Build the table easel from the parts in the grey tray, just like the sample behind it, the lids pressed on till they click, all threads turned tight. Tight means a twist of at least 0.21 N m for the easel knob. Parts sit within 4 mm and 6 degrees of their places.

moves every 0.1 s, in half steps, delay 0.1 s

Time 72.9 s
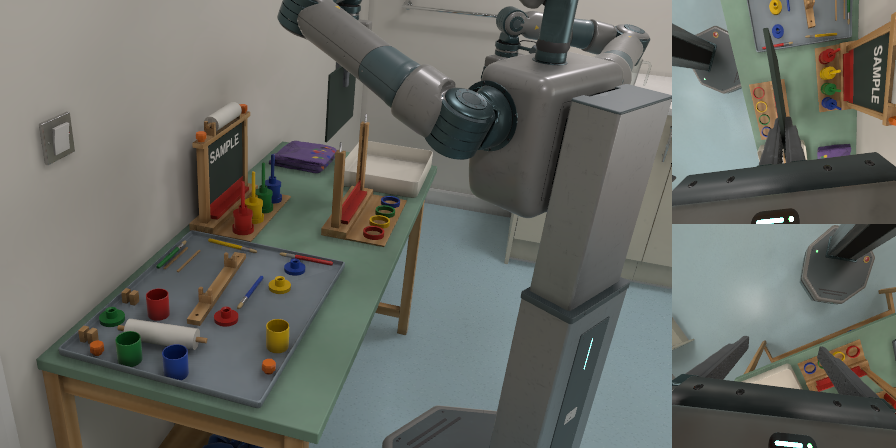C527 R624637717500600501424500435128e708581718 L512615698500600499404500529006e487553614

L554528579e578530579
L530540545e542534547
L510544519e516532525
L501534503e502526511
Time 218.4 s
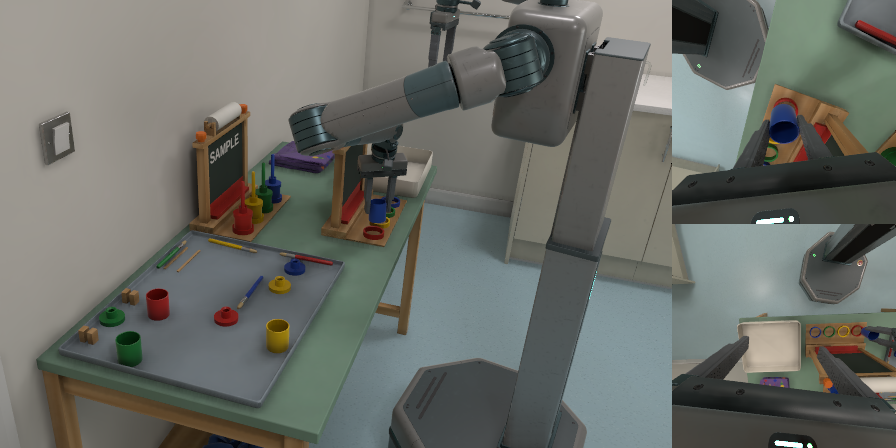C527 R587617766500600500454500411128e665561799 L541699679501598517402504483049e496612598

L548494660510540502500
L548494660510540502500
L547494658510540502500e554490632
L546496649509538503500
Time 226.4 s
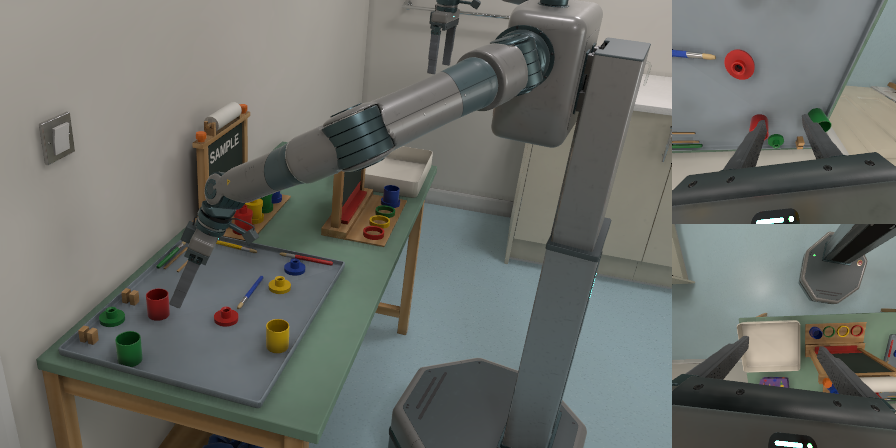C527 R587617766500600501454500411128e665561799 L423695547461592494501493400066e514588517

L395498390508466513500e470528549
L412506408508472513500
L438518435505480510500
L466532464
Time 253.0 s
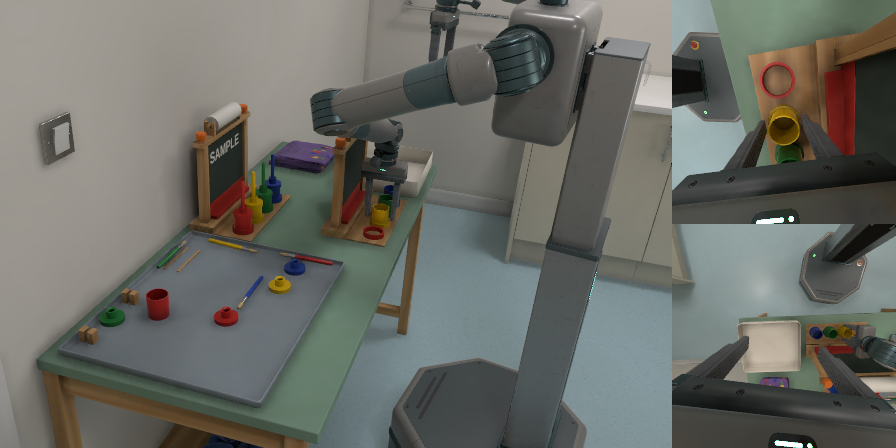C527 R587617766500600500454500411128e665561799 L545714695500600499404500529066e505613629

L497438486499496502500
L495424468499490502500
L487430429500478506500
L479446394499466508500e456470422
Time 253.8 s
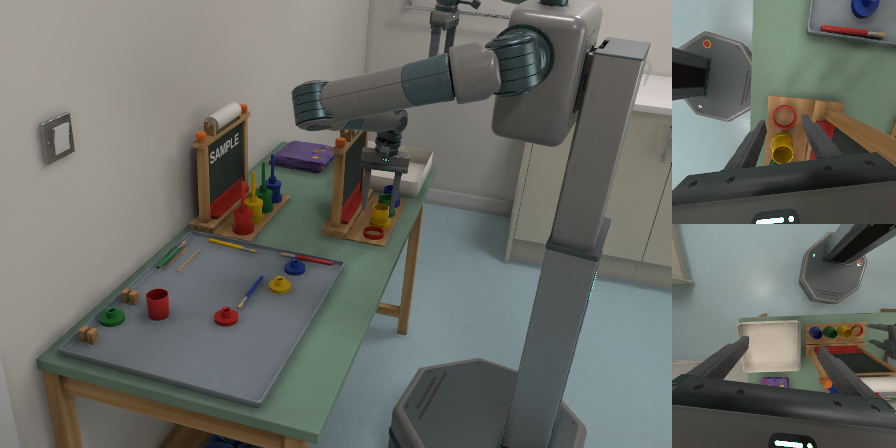C527 R587617766500600500454500411128e665561799 L539697670493600498400493502066e495604611

L408486360502444513500
L390490375502446513500
L373494388503448514500e496468354
L365496398503448514500e502464367
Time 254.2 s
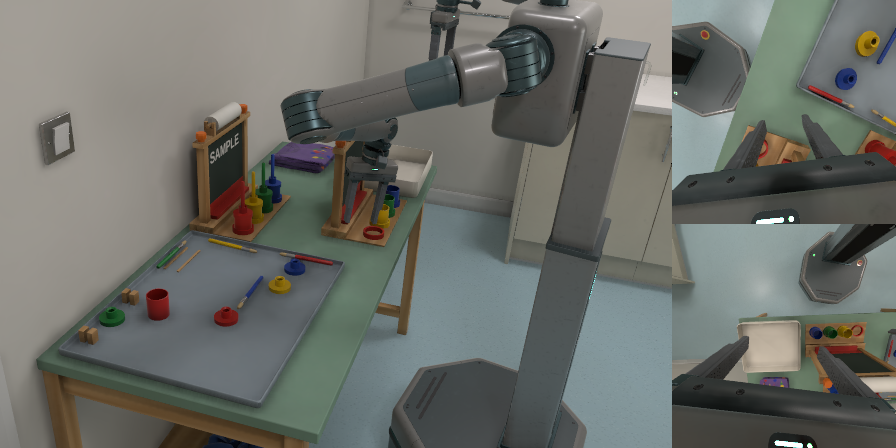C527 R587617766500600500454500411128e665561799 L524695647487599496406486470066e491602584

L359498402505448515500e508464371
L358498404507448515500e517470378
L358498406507450515500e521474389
L358498406509450516500e524474398
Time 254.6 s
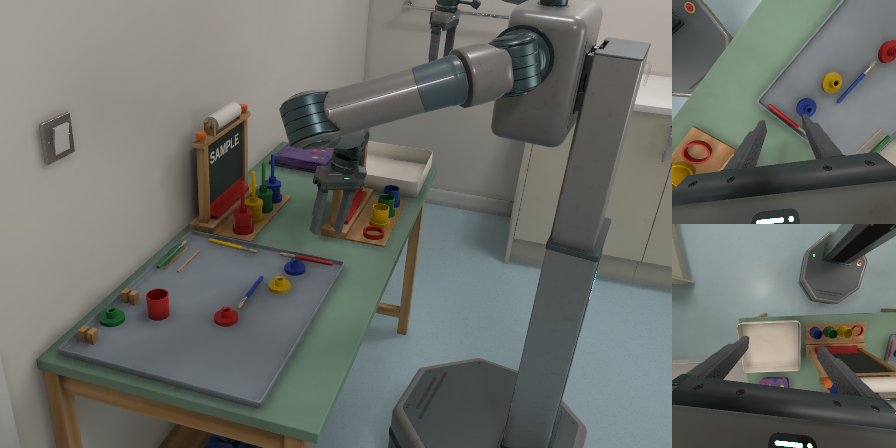C527 R587617766500600500454500411128e665561799 L501695630480598494421480442066e493596561

L356498403509450516500e527478408
L358498404511450517500e528480417
L358498404511450517500e528486429
L360496406514452516500e527488437
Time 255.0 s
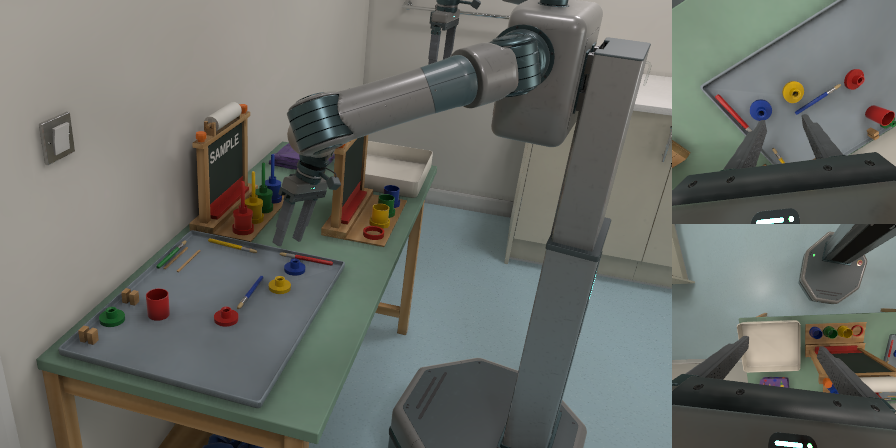C527 R587617766500600500454500411128e665561799 L476695614473596493443478421066e497592544

L358496406514452516500e522490451
L358496404515452518500e519492460
L358496406515450518500
L360496406515452518500
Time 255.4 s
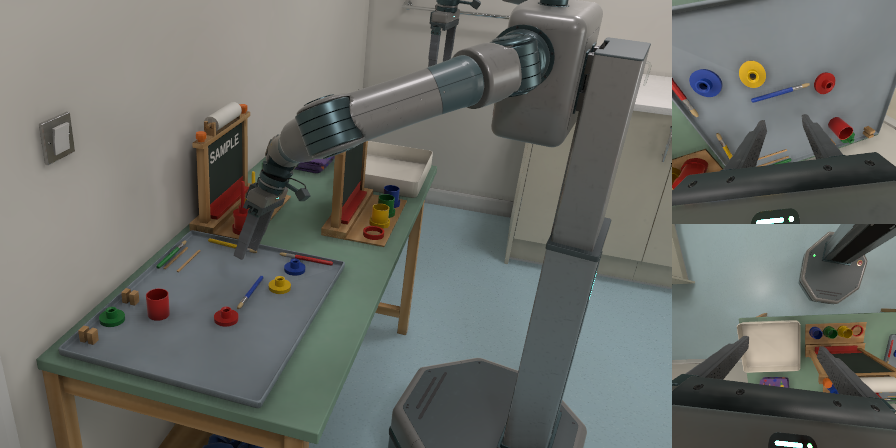C527 R587617766500600500454500411128e665561799 L452695597467594492470481406066e502590535

L360496406517452517500
L361496407517454517500e503506499
L363496408519454518500e497510509
L369496414517456517500e490512522
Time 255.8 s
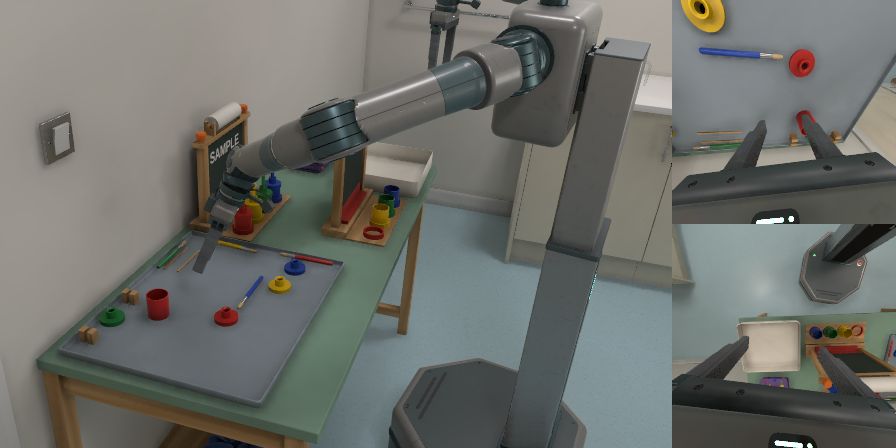C527 R587617766500600501454500411128e665561799 L429694581461592490499489401066e504590532

L388504427515462516500
L412516445512472513500
L447528464507482509500
L474534484
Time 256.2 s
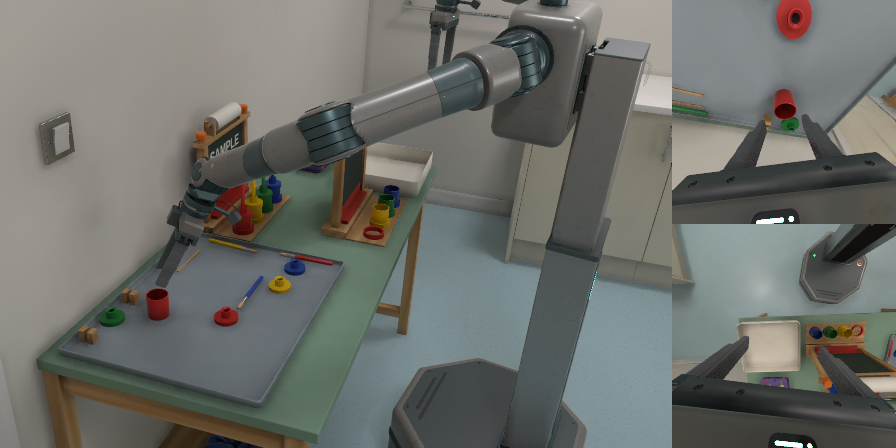C527 R587617766500600501454500411128e665561799 L410696568456589489521499402066e502593535

L494528498
hold
hold
hold
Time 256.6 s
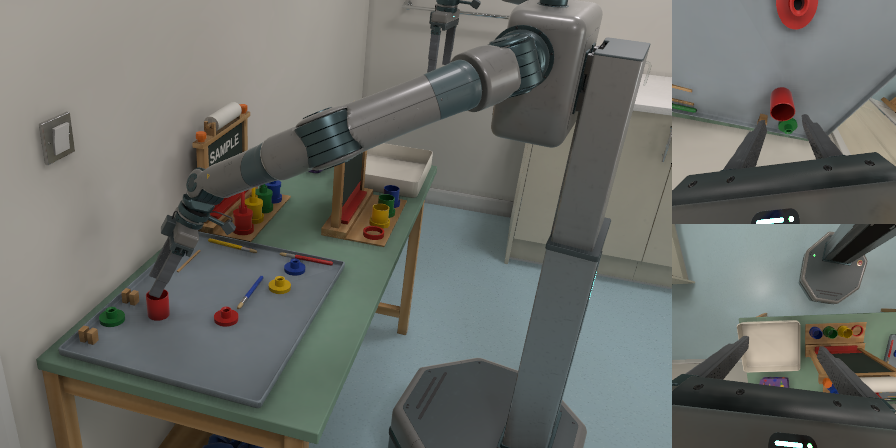C527 R587617766500600501454500411128e665561799 L408700567455589489523500403066e502596538

hold
hold
hold
L504498501
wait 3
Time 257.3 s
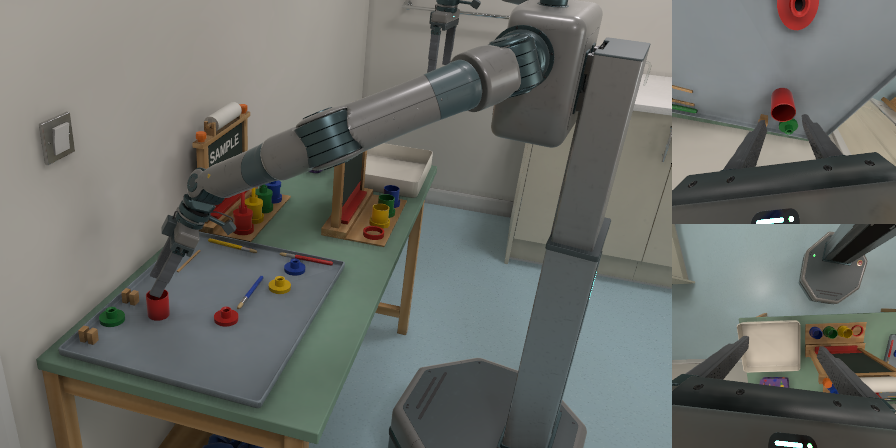C527 R587617766500600501454500411128e665561799 L408700567455589489523500403066e502597538

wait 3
L503508499
L503522499
L503544499
L503556499501500503500
L503556499
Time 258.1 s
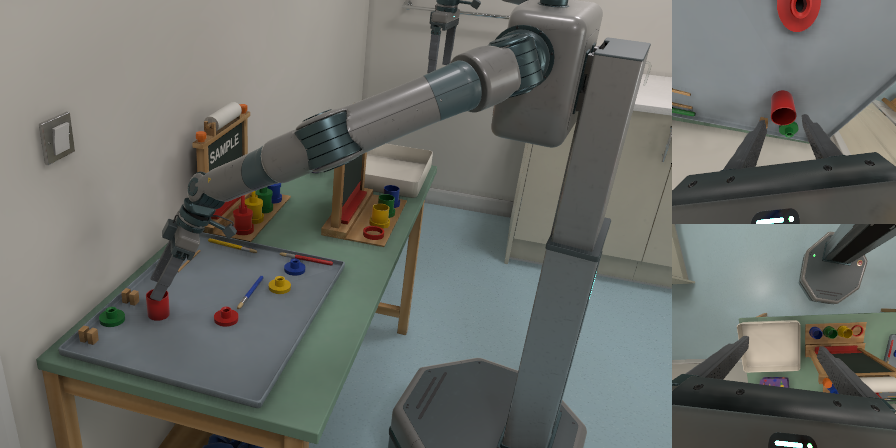C527 R587617766500600501454500411128e665561799 L408704567455589489523499403066e502599539

L503544499
L503524499
hold
hold
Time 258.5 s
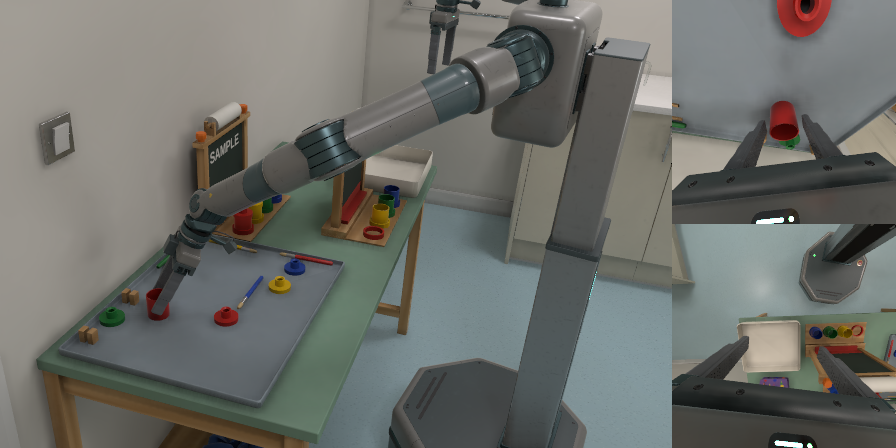C527 R587617766500600501454500411128e665561799 L408712567454588489523500403066e502604543

hold
L503498499500500500497
hold
hold
L503498499500500500497
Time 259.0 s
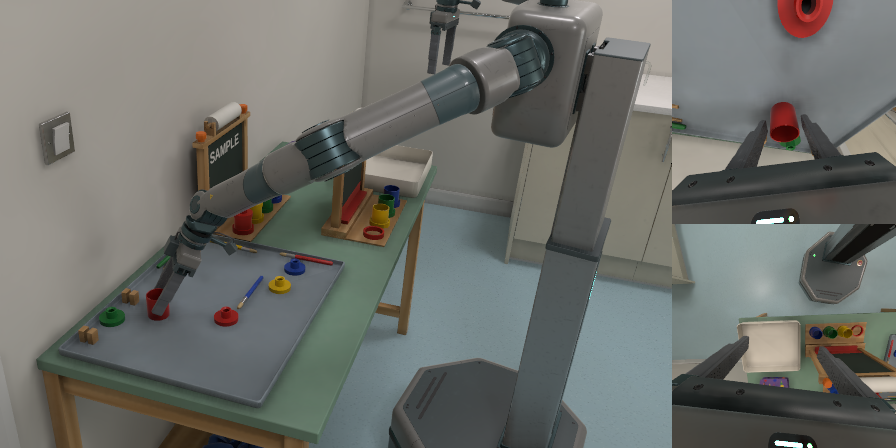C527 R587617766500600501454500411128e665561799 L408713567454588489523500403063e502604543

hold
L503498499500500500497
hold
L502496501500500500497
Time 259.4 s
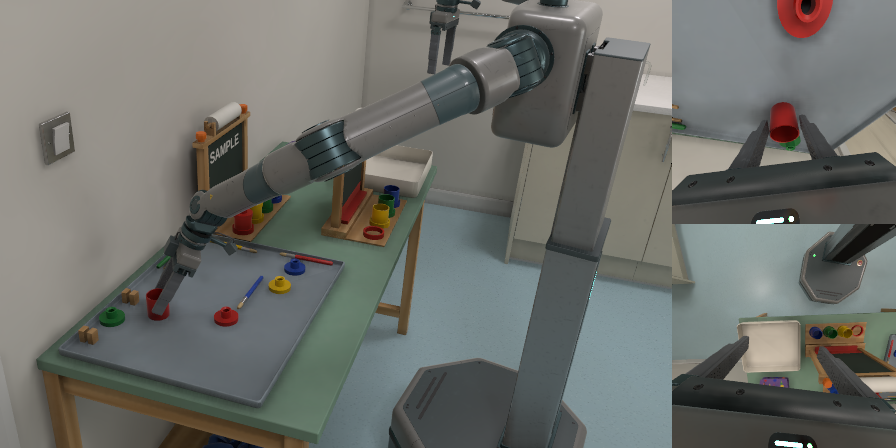C527 R587617766500600501454500411128e665561799 L408713567454588489523500403057e502604543

hold
L502496501500500500497
hold
L503498499500500500497
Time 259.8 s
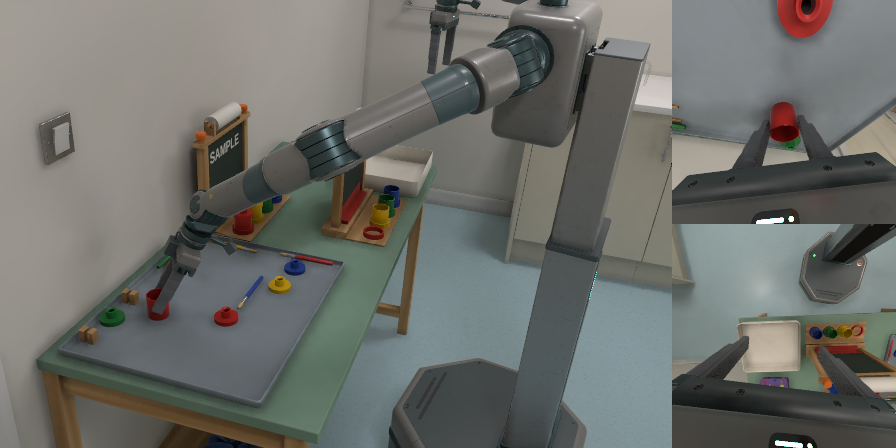C527 R587617766500600501454500411128e665561799 L408713567454588489523500403051e502604543

hold
L503498499500500500497
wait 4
L500482500e495486502
L502462501
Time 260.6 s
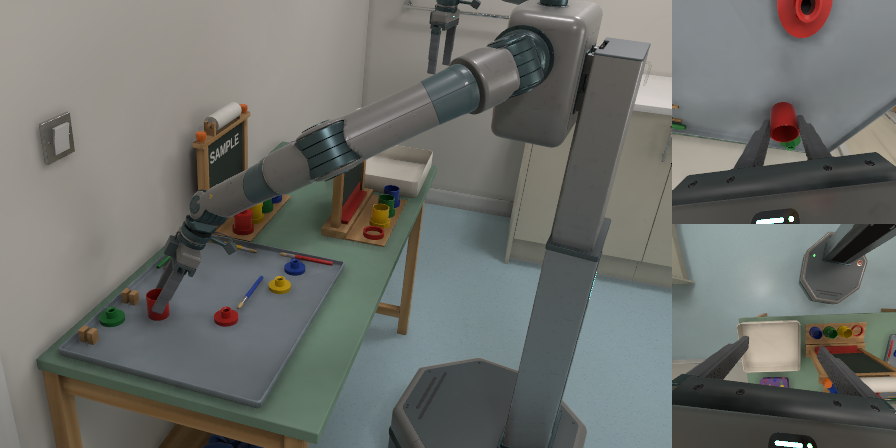C527 R587617766500600501454500411128e665561799 L408713567454588489523500403048e502604543

L512436509500504500500
L529426521499510497500
L558438545498522493500
L587462570496532488500
